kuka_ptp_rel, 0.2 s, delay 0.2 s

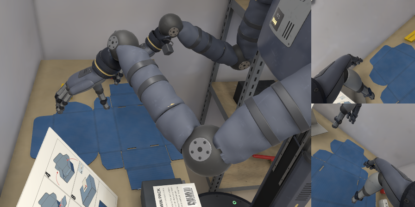R joints -3 13 -8 124 6 -82 11, 450 -205 173, 0 0 -100, 100 5 0, 96, tips 15 -12 123, 21 106 124, 4 106 125, -13 107 122, -28 104 102. L joints 46 6 -57 86 11 -86 56, 584 -23 211, 0 0 -100, -100 0 0, 96, tips 15 12 123, 21 -106 124, 4 -106 125, -13 -107 122, -28 -104 102. Torso joints 859. Base. Camera 457 594 723, -9 -78 -63, -100 4 8

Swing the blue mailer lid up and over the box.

R: PTP_REL {A1 -0.04, A2 0.06, A3 -0.06, A4 -0.05, A5 -0.01, A6 0.09, A7 0.07}
L: PTP_REL {A1 0.02, A2 0.03, A3 -0.03, A4 -0.06, A5 0.05, A6 0.08, A7 0.01}
SET_torso({t1 -18.1})
